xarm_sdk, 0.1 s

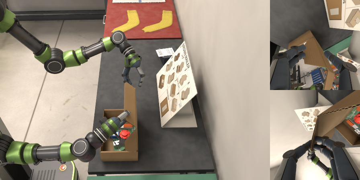R 619 -94 286, 56 76 -32, -51 1 -86, 0, tips 0 -11 144, 12 7 144, -12 1 143. L 661 171 217, 5 -50 -86, 79 -50 34, 50, tips 0 34 146, 12 -33 146, -12 -33 147. Base. Camera 635 -803 1151, 2 70 -71, 100 -4 -1
right.set_servo_cartesian([619.1, -93.7, 285.9, -110.7, 23.4, -44.8])
right.set_gripper_position(0)
right.move_thumb(0.0, -10.8, 144.0)
right.move_index(11.5, 7.1, 144.1)
right.move_middle(-11.5, 1.1, 143.3)
left.set_servo_cartesian([660.6, 171.0, 216.8, 158.3, 21.9, 49.1])
left.set_gripper_position(336)
left.move_thumb(0.0, 34.0, 145.7)
left.move_index(11.5, -32.8, 146.3)
left.move_middle(-11.5, -33.2, 146.8)
base.move(0.0, 0.0, 0.0)

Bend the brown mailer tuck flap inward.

right.set_servo_cartesian([613.8, -93.9, 258.4, -95.2, 14.2, -42.0])
right.move_thumb(0.0, 11.3, 132.1)
right.move_index(11.5, -3.3, 139.7)
right.move_middle(-11.5, -9.6, 137.8)
left.set_servo_cartesian([662.0, 171.1, 216.2, 158.4, 21.9, 49.1])
left.set_gripper_position(337)
left.move_thumb(0.0, 33.9, 145.8)
left.move_index(11.5, -33.1, 146.4)
left.move_middle(-11.5, -33.5, 146.4)
base.move(0.2, 0.2, 0.0)
